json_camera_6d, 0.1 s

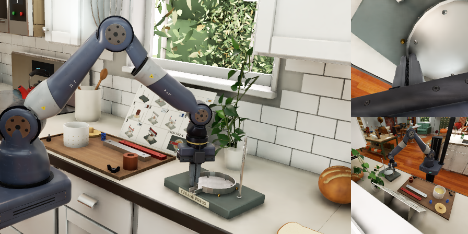R 58 204 1215, -6 97 24, 97 0 23, 3. Base. Camera 539, 7 -97 -24
{"arm": {"position": [0.058, 0.204, 1.215], "rotation": [-0.224, -0.245, 0.943, 0.973, 0.003, 0.232], "gripper": 0.003}, "base": [0.000, 0.000, 0.000]}

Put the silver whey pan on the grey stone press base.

{"arm": {"position": [0.058, 0.208, 1.216], "rotation": [-0.224, -0.245, 0.943, 0.973, -0.001, 0.230], "gripper": 0.000}, "base": [0.000, 0.000, 0.000]}
